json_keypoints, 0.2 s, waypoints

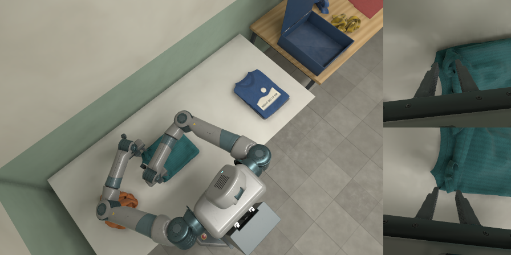R 393 145 901, 0 -17 -99, 0 -99 17, 41. L 607 143 901, 0 -17 -99, 0 -99 17, 41. Base. Camera 94 160 2425, 26 -23 -94, -67 -74 -1
{"right": {"points": [392.9, 165.5, 1019.2, 393.0, 175.3, 895.7, 392.9, 114.9, 906.1]}, "left": {"points": [607.4, 163.6, 1019.2, 607.0, 112.9, 906.3, 607.1, 173.1, 895.8]}, "base": [0.0, 0.0, 0.000]}

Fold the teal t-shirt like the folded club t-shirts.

{"right": {"points": [392.1, 140.9, 1032.1, 392.2, 176.4, 913.4, 392.1, 115.2, 910.9]}, "left": {"points": [608.2, 140.5, 1031.9, 607.8, 114.7, 910.8, 607.9, 175.8, 913.2]}}
